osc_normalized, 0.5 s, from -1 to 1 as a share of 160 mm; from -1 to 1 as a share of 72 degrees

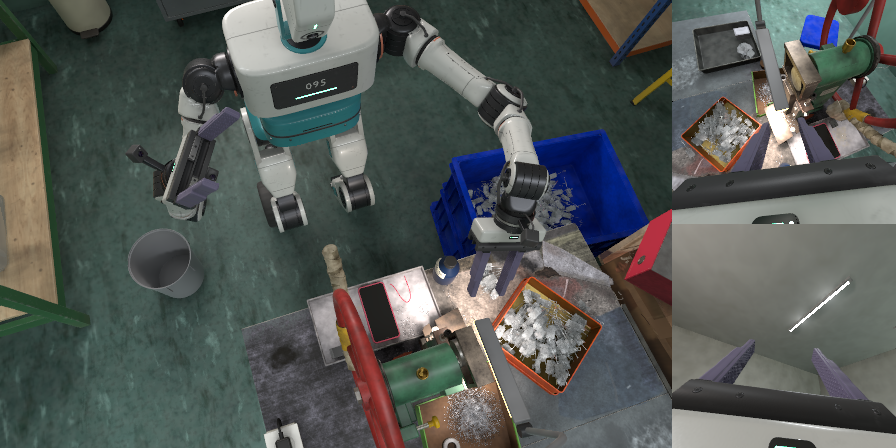R 415 -219 658, 33 50 80, 87 -49 -5, 106. L 688 204 310, 51 -25 -82, -24 -96 14, 52. Camera 800 -158 1258, -34 11 -93, 31 95 0

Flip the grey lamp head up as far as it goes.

[0.267, 0.108, 0.032, 0.112, 0.038, -0.031, -0.66, 0.108, -0.045, 0.101, 0.101, -0.025, 0.099, 0.19]
